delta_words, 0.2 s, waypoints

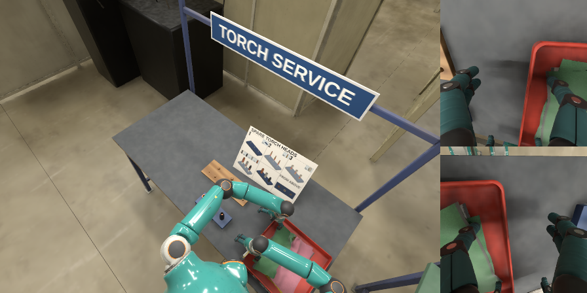R 134 1277 278, -15 98 15, -69 -21 69, 115, tips 0 -67 146, 12 65 147, -12 66 147. L 266 1280 429, -15 98 13, 69 20 -70, 115, tips 0 67 145, 12 -66 147, -12 -65 147. Base. Camera 2166, 0 82 58, 100 0 0

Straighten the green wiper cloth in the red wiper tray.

R down 3t500500500 L down 3 tipaway 0 open 1t500500500m500500500
